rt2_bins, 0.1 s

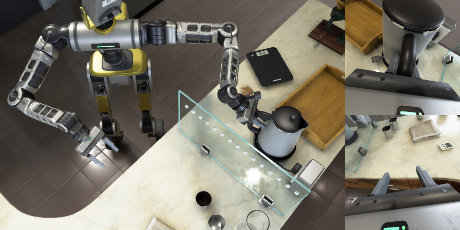R 558 10 133, 47 67 -58, 82 -58 0, 71. L 443 636 139, 31 74 -59, 92 -40 -1, 23. Camera 1080 254 1334, -50 1 -86, 5 100 -2

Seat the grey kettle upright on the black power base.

0 128 128 128 128 128 128 89 128 128 128 128 128 128 255
